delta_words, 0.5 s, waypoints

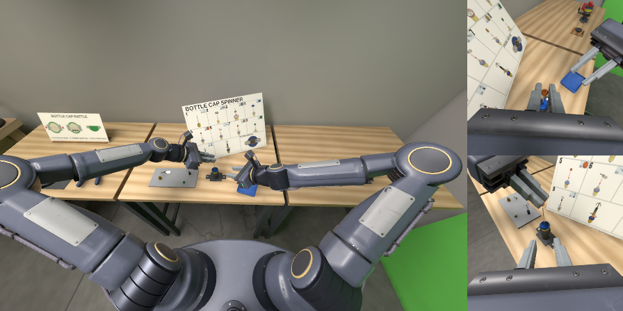R -7 552 370, -67 57 47, 57 0 82, 31. L -93 529 425, 77 57 29, 36 0 -93, 12. Base. Camera 686, 0 77 64, 100 0 0

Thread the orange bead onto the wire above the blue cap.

L right 2 down 3 cw 1 close 4 B500500500
